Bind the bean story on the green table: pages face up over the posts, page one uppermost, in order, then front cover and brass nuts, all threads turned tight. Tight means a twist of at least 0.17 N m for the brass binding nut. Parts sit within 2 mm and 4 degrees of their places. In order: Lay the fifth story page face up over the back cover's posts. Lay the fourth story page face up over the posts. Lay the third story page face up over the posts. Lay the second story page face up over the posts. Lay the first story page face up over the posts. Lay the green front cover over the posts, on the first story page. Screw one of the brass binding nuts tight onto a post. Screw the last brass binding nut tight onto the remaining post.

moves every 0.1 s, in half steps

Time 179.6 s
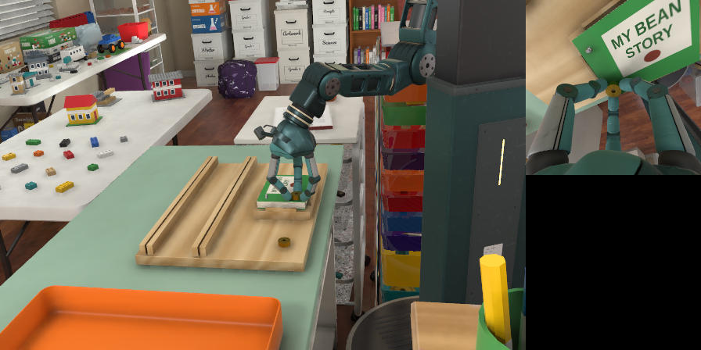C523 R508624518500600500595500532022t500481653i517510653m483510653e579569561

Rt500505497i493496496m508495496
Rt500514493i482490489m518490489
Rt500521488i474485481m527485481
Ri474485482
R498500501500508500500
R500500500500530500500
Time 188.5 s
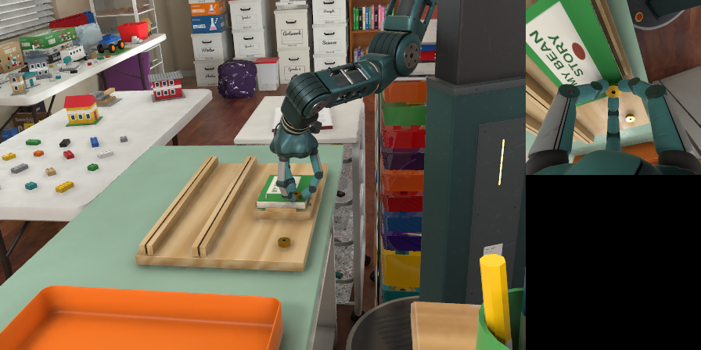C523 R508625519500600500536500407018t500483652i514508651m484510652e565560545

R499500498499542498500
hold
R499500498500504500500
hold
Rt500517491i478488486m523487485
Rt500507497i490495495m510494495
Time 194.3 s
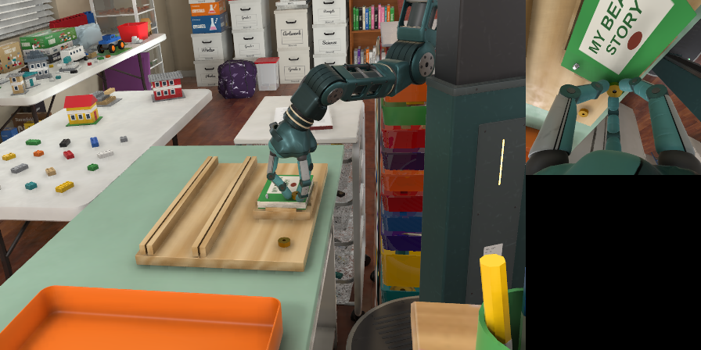C523 R508624519500600499598500481018t500485652i516509652m484509652e577568557

R503500501502560499500t500521488i473484481m528484481
R503500498502558499500m528484481
R502500499500558500500t500520489
R502500499500558500500
R502500499500558500500
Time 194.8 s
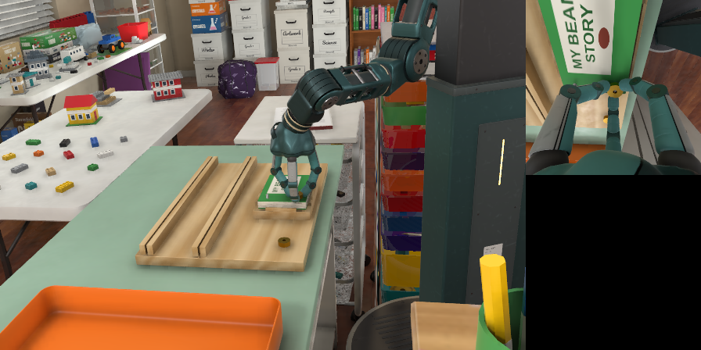C523 R508624519500600500575500434017t500486651i517510652m484509652e572565551

R502500499500558500500
R502500496500558500500
R501500494500558500500t500517490i473486482m530484480
R500500496499560498500i473486482m531484479
R499500498499556498500t500520489i473486482m529485480
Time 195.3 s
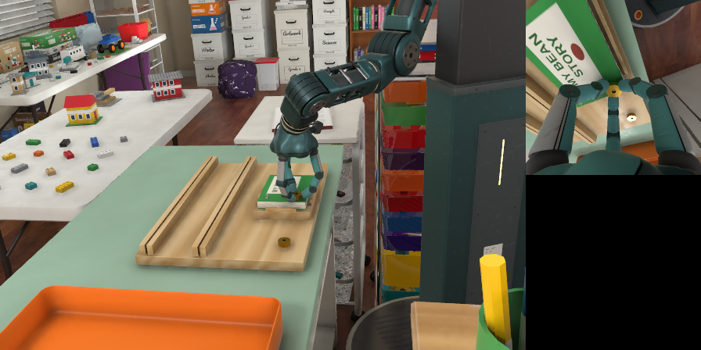C523 R508624519499600499533500405018t500484652i516509651m485509652e565560545

R500500500502536499500i473486482m529485480
R500500500i473486482m528486481
R500500500500500500500i473486483m528486481 B500500500
Ri473486483m528486481
Ri473486482m528486481
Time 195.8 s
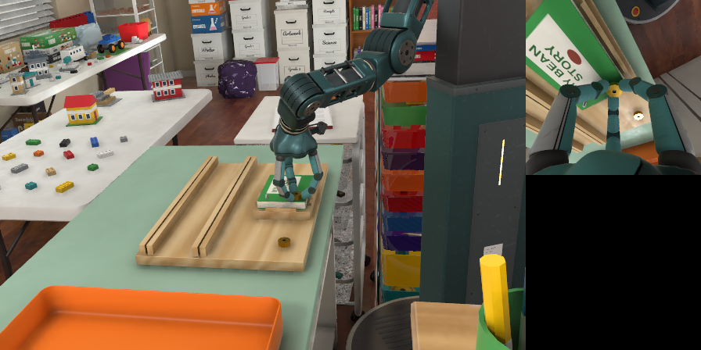C523 R508624519499600500525500403018t500484652i516509652m485509652e563558544

Ri473486482m528486481
Ri473486482m528486481
Rt500519490i475487484m526487483
Rt500509496i488494494m512494494
Rt500499500i500500501m500500501
Rt500499500i501500500m499500500
Rt500499500i501501500m499501500
Rt500499499i501501499m498501499
Rt500498499i502501499m497502499
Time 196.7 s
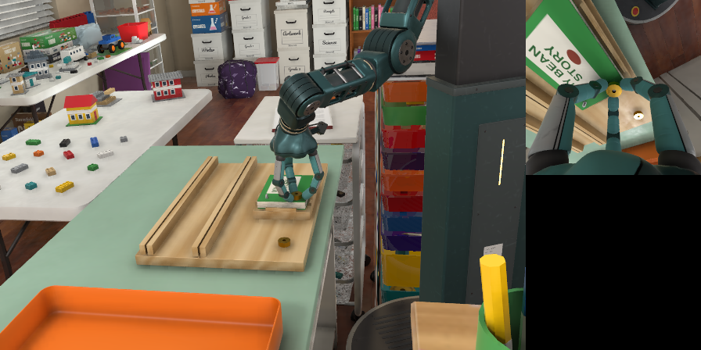C523 R508624519500600500524500403023t500481652i518511652m482510652e563558544

Rt500497500
Rt500498500m498501500
Rt500498500i500500501
Ri499500500
Rt500499500
hold
Rt500498500i501501500m498501500
R500494500i502501500
R502488499t500498501
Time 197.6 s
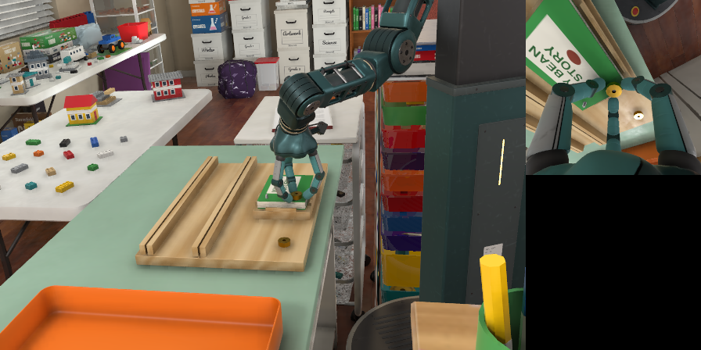C523 R508624519500600500524500403029t500477652i520511652m479512652e563558544

R502478499
R502470499
R500460500499500498500
R501454502
R500464500
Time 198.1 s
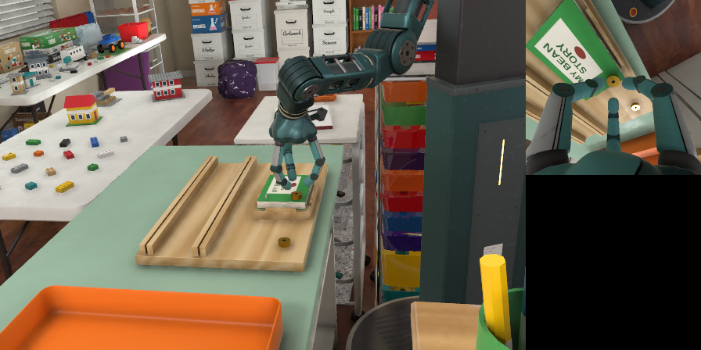C523 R508615518500600499524499403032t500476653i521512652m478512652e563558544

R500484500
hold
hold
R498496497501490502500
R497494492501480502500
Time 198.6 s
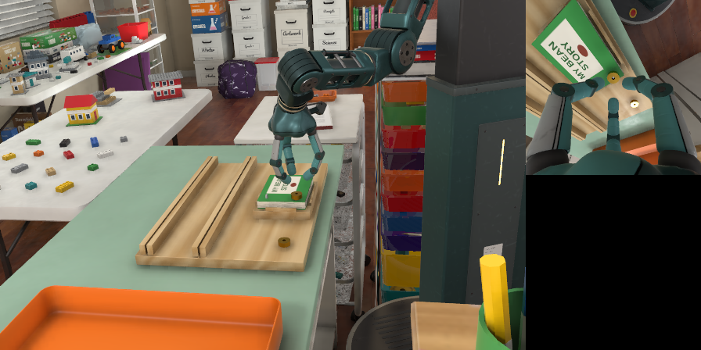C523 R508613518500600500526500403032t500476653i521512652m478513652e563558544

R497494488501472502500
R496496483501466502500
R496498479504462502500
R497498476504462502500
R497500476502462503500
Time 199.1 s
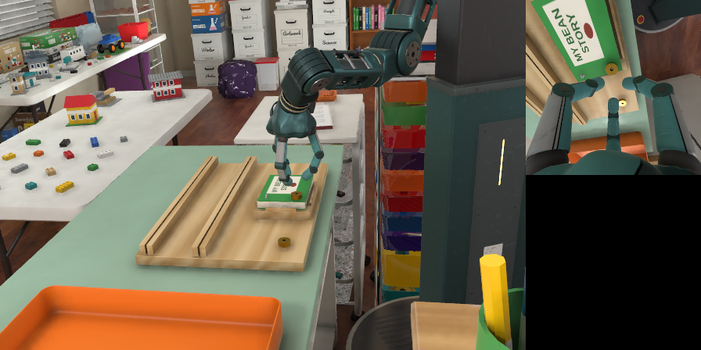C523 R507612514498600502554503416032t500476653i521512652m478513652e566559543

R495502474501462502500
R495504474503462501500
R495504474503462501500
R495504474501462502500
R494504473501462502500
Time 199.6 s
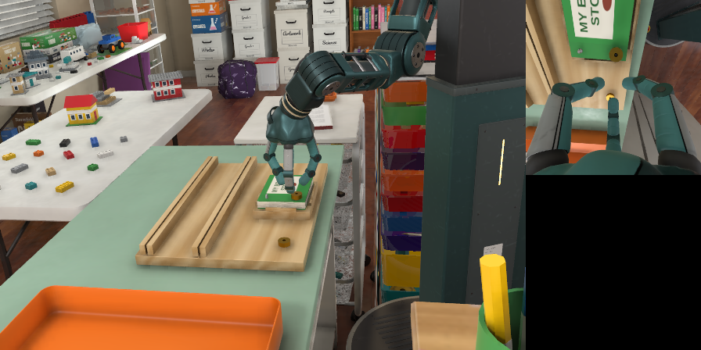C523 R506613507497600503578505437032t500476653i521512652m478513652e568559542

R494504473502462499500
R496506472502462499500
R496508472500462500500
R495508474500462500500
R495508474502462499500
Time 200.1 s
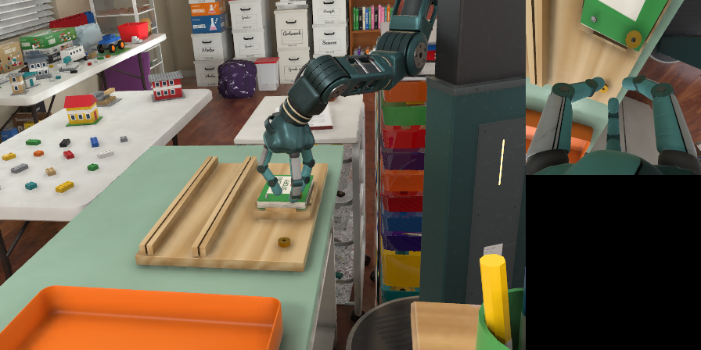C523 R504615499496600503596505471032t500476653i521512652m478513652e568559541

R494508473501464497500
R494508473499464498500
R494510475499462498500
R492510477499462498500
R492510477498462497500
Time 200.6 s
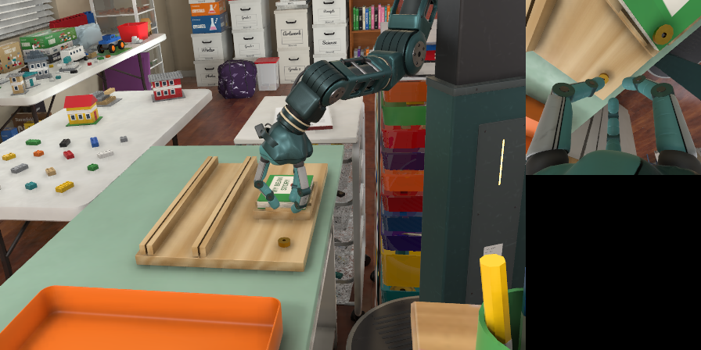C523 R503617492497600503600503506032t500476653i521512652m478513652e567558540

R493512478498462497500
R491514479498462497500
R491514482499464498500
R491516487497466499500
R491516494497472499500
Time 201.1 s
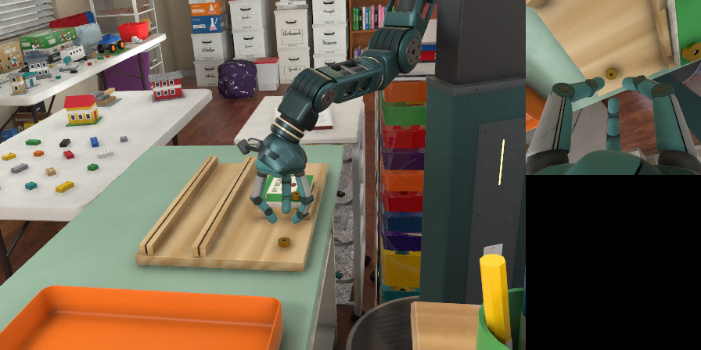C523 R501620488499600501593500536032t500476653i521512652m478513652e564557540

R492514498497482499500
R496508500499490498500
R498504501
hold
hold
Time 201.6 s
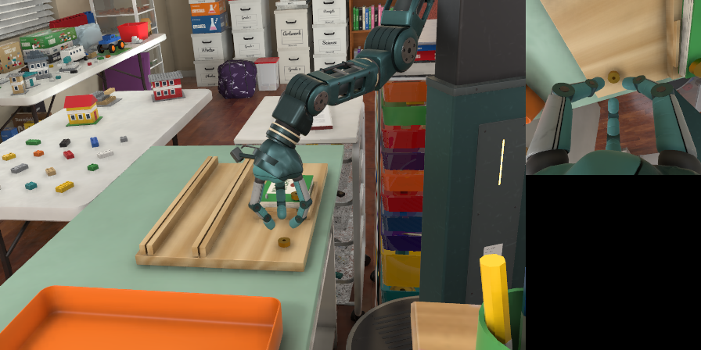C523 R499623487500600500588500547032t500476653i521512652m478513652e563556540

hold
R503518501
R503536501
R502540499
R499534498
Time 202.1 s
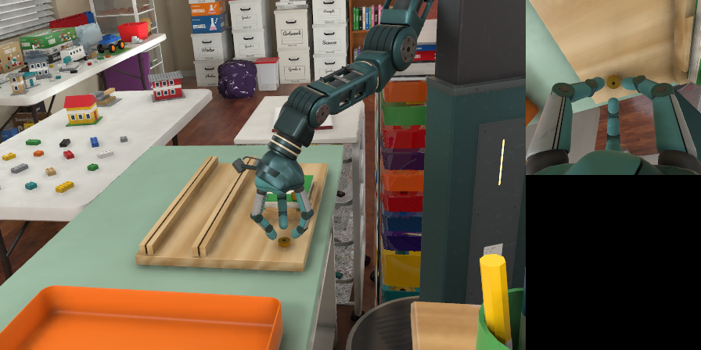C523 R500630487500600500588500547032t500476653i521512652m478513652e562555539

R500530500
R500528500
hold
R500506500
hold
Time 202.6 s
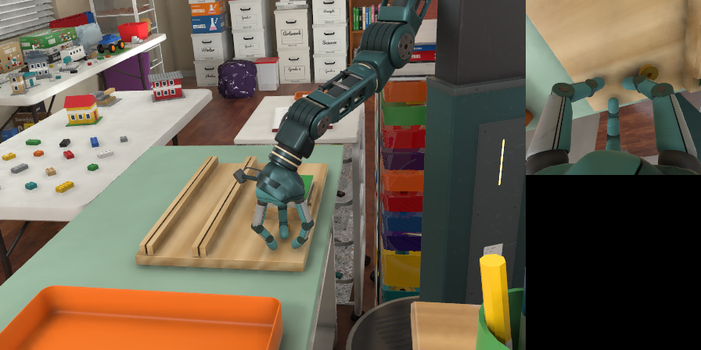C523 R500634487500600500588500547032t500476653i521512652m478513652e560554538

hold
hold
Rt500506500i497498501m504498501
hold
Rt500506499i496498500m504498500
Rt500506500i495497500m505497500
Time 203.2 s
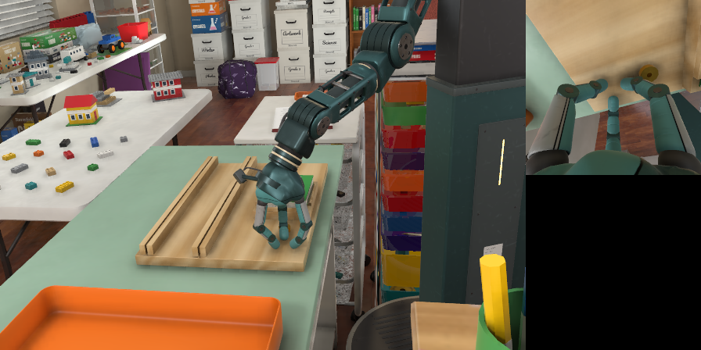C523 R499634487500600500588500547023t500482652i518510653m482511653e560554538

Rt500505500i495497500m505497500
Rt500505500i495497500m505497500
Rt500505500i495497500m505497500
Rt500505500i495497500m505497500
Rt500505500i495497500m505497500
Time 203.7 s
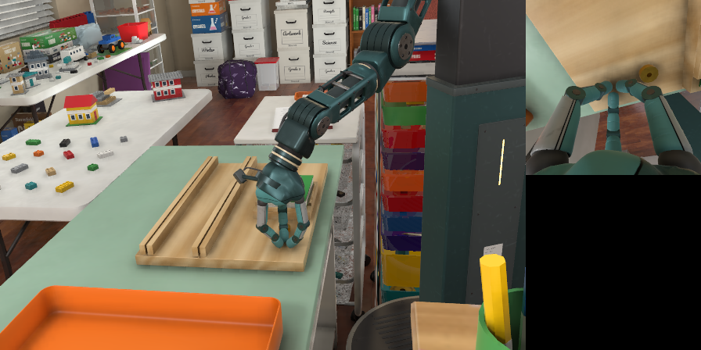C523 R499634487500600500588500547007t500490653i511506653m489507653e560554538

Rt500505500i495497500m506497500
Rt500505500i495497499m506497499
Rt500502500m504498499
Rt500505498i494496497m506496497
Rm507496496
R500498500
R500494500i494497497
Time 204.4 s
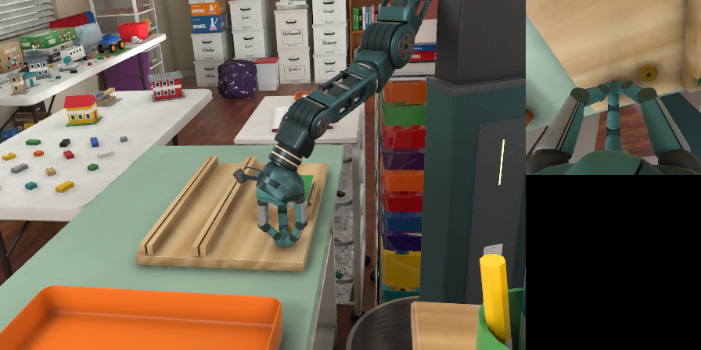C523 R499634487500600500588500547000t500493653i507504653m493504653e560554538

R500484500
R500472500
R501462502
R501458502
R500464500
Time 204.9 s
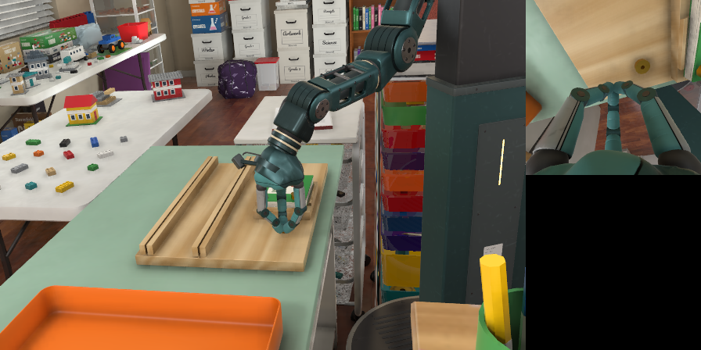C523 R499625487500600500588500547000t500493653i507504653m493504653e562556540

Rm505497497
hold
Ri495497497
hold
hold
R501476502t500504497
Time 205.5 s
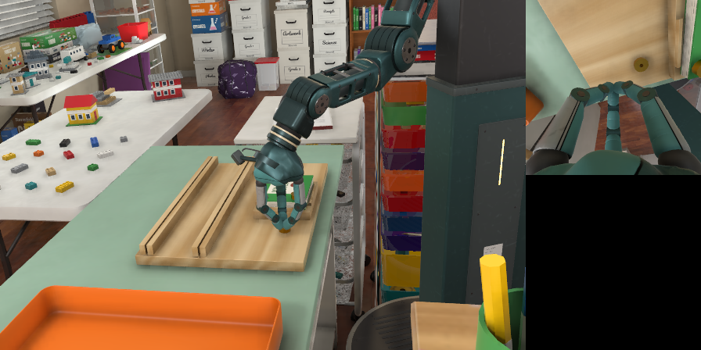C523 R500624487500600500588500547000t500493653i507504653m493504653e563556540

R501452509500504500500t500498498i500500498m500500498
R501438528500512500500t500488499i509505499m491505499
R503446548500518500500t500487499i514508500m486508500
R503490560500520500500t500484501i514508501m486508501
R503536557500520500500
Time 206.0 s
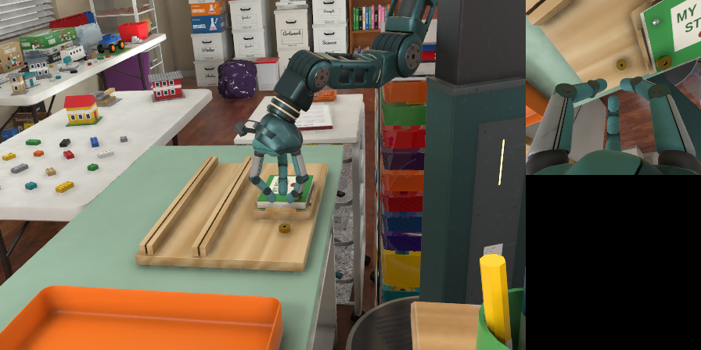C523 R500615497499600500594501535028t500478652i520511652m480511653e566561546

R502554539502514499500t500495501i504502500m496502500
R500548519
R500528504
hold
hold
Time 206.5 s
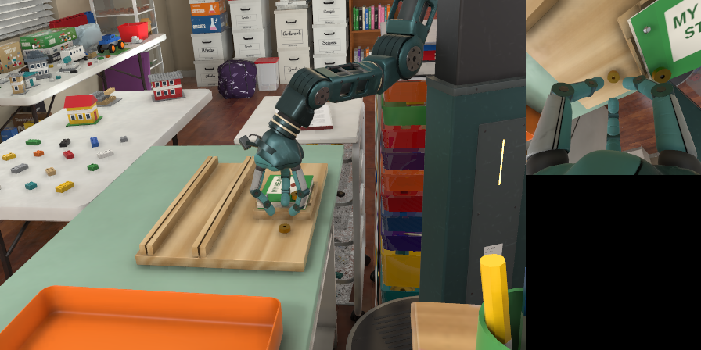C523 R500623501500600500595500531033t500475653i522513652m478513652e568562549

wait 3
R499498498
hold
hold
R500500500
hold
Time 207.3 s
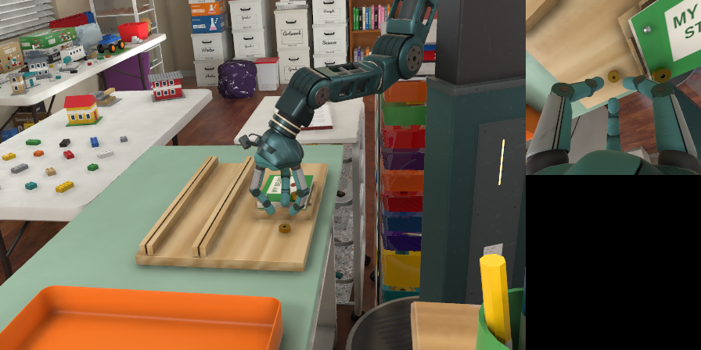C523 R500623501500600500595500531033t500475653i522513652m478513652e568562548

R500502500
R500518500
R500536500
R500540500
R500534500
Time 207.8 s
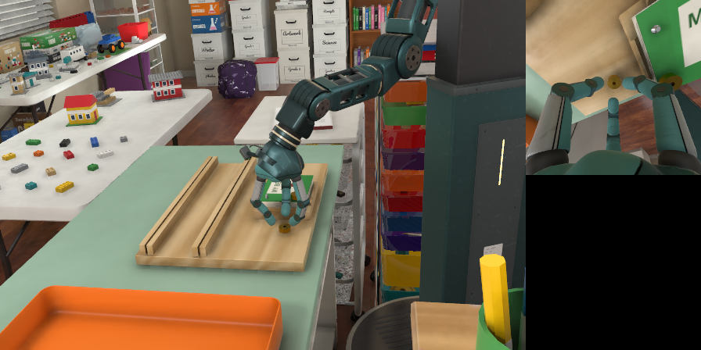C523 R500629501500600500595500531033t500475653i522513652m478513652e567562548

R501530502
R501528502
R500516500
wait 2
Rt500504499i498499500m502499500
Rt500506499i496498500m504498500
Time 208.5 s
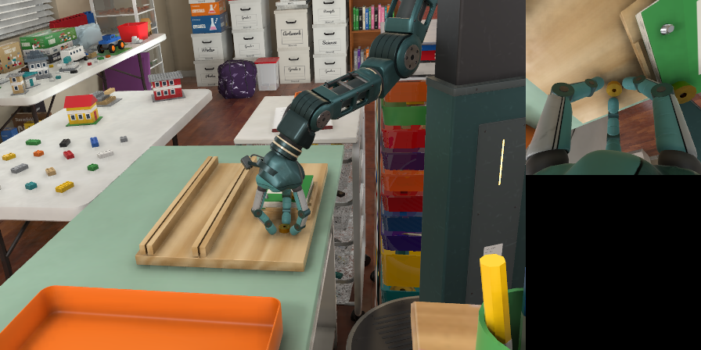C523 R500634501500600500595500531033t500475653i521512652m478512652e567561547

Rt500506500
Rt500505500i496498500m504497500
Rt500504500i496498500m504497500
Rt500505500i496498500m504497500
Rt500501500i499500500m501500500
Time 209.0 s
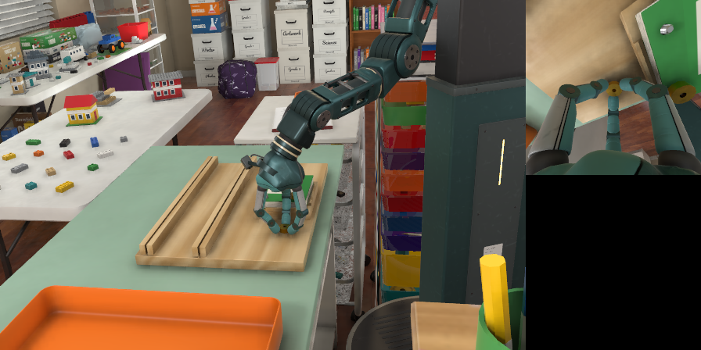C523 R500634501500600500595500531021t500482653i517510653m483510653e567561547

Rt500503498i495497497m505497497
Rt500507496i491495495m509495495
Rt500509496i488493494m512493494
R500500500t500509496i489494495m511494495
hold
hold
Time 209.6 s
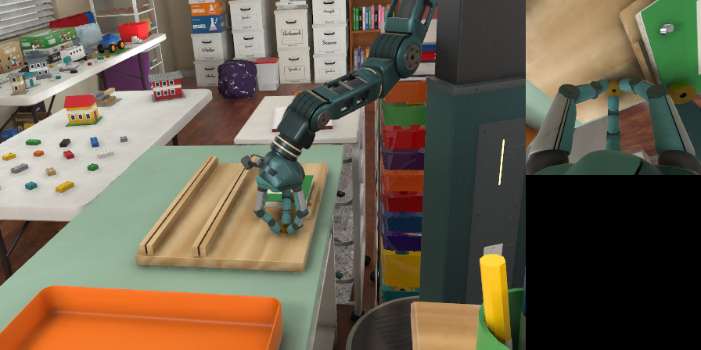C523 R500634501500600500595500531019t500483652i516509652m484509652e567561547

R500496500
R500490500
R500478500
R500468500
R500460500
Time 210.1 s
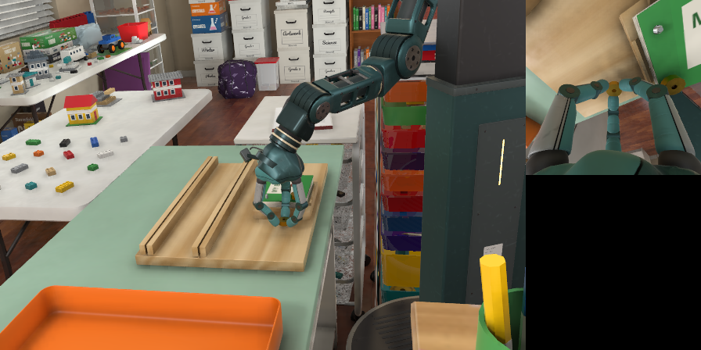C523 R500629501500600500595500531019t500483652i516509652m484509652e567562548

R501458502
R500472500
R500490500
hold
hold
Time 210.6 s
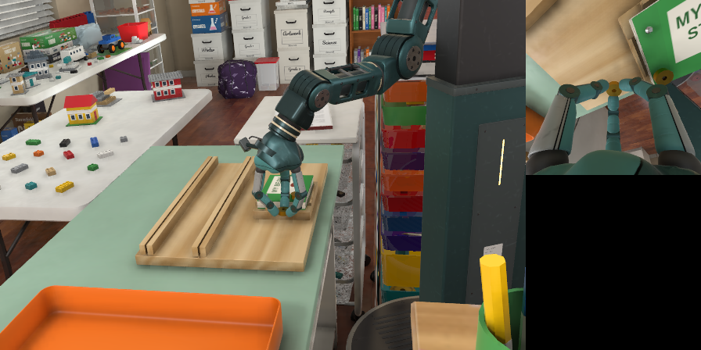C523 R500624501500600500595500531019t500483652i516509652m484509652e568562548

R499474506
R494448516
R482440542
R473450569500502500500
R468482583
